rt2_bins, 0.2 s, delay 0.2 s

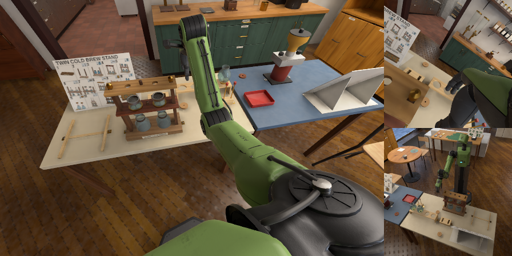R 667 -259 323, 0 0 -100, 96 -29 0, 68, tips 15 5 125, 24 88 125, 7 88 125, -10 40 66. Base. Head -25 52. Camera 118 -32 685, 56 -26 -79, -42 -91 0

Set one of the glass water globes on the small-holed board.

0 128 128 128 128 128 128 74 128 128 128 128 128 128 128 128 128 128 128 128 154 127 119 128 128
